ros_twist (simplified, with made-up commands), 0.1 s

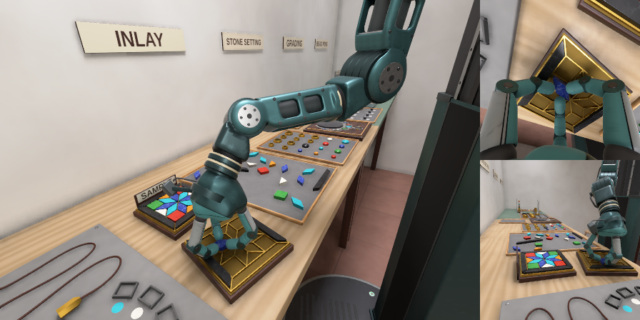R 365 231 23, 3 3 -100, -43 -90 -4, 20, tips 0 -18 137, 17 10 136, -15 9 136. Base. Camera 225 534 352, 27 -87 -41, -96 -27 -5

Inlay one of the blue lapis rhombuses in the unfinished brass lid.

twist: {linear: {x: 0.000, y: 0.000, z: 0.000}, angular: {x: 0.00, y: 0.00, z: 0.00}}
gripper: {position: 0.017}
thumb: {thumb_x: 0.000, thumb_y: -0.015, thumb_z: 0.007}
index: {index_x: 0.040, index_y: 0.020, index_z: 0.025}
middle: {middle_x: -0.030, middle_y: 0.000, middle_z: 0.010}
cmd_vel: {linear: {x: 0.000, y: 0.000}, angular: {z: 0.00}}
